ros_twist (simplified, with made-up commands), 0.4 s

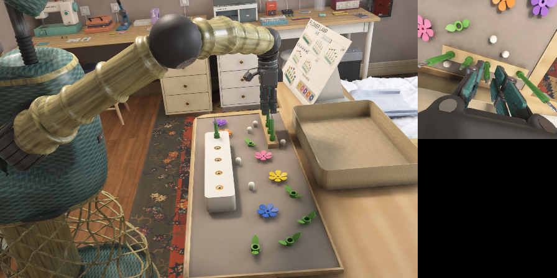R 774 103 106, 0 0 -100, 0 100 0, 25. Base. Camera 615 -1110 673, -4 87 -49, 100 0 -9

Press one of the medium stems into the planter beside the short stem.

twist: {linear: {x: -0.001, y: 0.001, z: -0.023}, angular: {x: 0.00, y: 0.00, z: 0.00}}
gripper: {position: 0.025}
cmd_vel: {linear: {x: 0.000, y: 0.000}, angular: {z: 0.000}}
